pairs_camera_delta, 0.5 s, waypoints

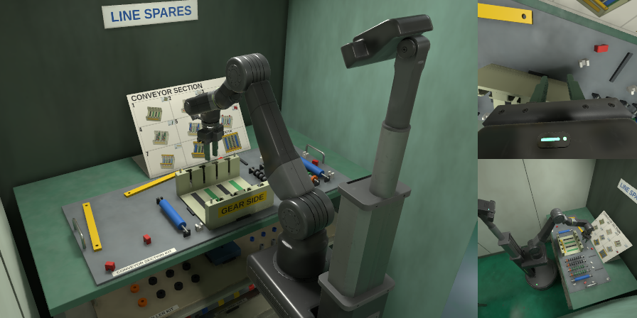R -110 -15 1599, -1 88 48, 58 -38 72, 36. Base. Camera 873, 1 -87 -49

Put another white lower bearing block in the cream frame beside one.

position x=+35 y=+13 z=+74 rotation rx=+0.3 ry=-8.4 rz=-4.7 | base forward=+0 left=+0 turn_left=+0.0
